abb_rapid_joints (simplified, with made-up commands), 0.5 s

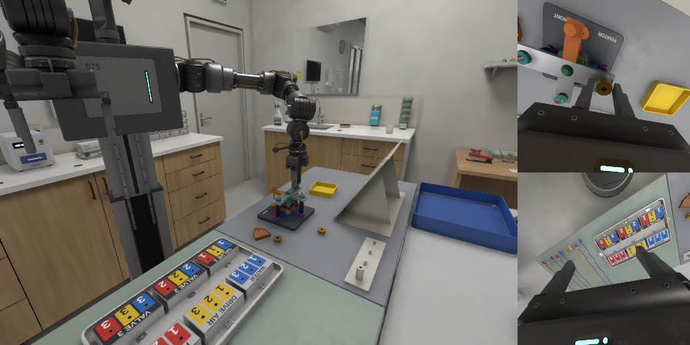R joints 139 12 -134 117 -43 31 -172, 459 -141 387, 0 0 -100, 0 100 0, 110. L joints 75 73 -99 105 -69 -10 144, 392 511 113, 0 0 -100, -40 92 0, 34. Torso joints 883. Camera 1003 -117 465, -76 55 -33, 60 80 -3
T_ROB_R: MoveAbsJ [139.3,12.2,-133.8,116.7,-42.6,30.8,-171.6], v10, fine, tool0;
T_ROB_R: g_MoveTo 110.0;
T_ROB_L: MoveAbsJ [75.5,73.5,-98.5,104.8,-69.3,-9.7,143.5], v10, fine, tool0;
T_ROB_L: g_MoveTo 33.6;
Set_torso [883.3];

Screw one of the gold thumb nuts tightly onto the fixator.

T_ROB_R: MoveAbsJ [139.2,12.2,-133.9,116.7,-42.6,30.6,-171.5], v10, fine, tool0;
T_ROB_L: MoveAbsJ [75.2,73.4,-98.5,104.4,-69.2,-9.7,157.2], v10, fine, tool0;
T_ROB_L: g_MoveTo 0.0;
Set_torso [884.8];
